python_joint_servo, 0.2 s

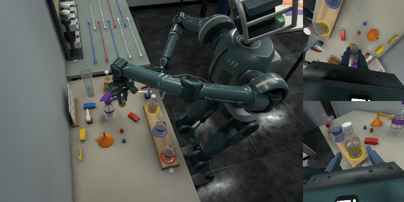R joints 26 70 -71 120 -15 4 63, 374 -137 92, 47 79 -38, 86 -51 0, 76. L joints 100 -10 -111 38 -65 84 -27, 573 -43 233, 0 0 -100, 95 31 0, 20. Torso joints 402. Base. Camera 660 657 1087, -20 -60 -78, -96 26 4
right.servo_j([0.454, 1.218, -1.235, 2.089, -0.267, 0.072, 1.097])
right.gripper.move(0.076)
left.servo_j([1.750, -0.176, -1.944, 0.666, -1.143, 1.468, -0.469])
left.gripper.move(0.020)
torso.move(0.402)
base.move(0.000, 0.000, 0.000)

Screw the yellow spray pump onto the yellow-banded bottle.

right.servo_j([0.459, 1.221, -1.241, 2.092, -0.268, 0.069, 1.100])
left.servo_j([1.768, -0.208, -1.967, 0.700, -1.121, 1.442, 0.049])
left.gripper.move(0.000)
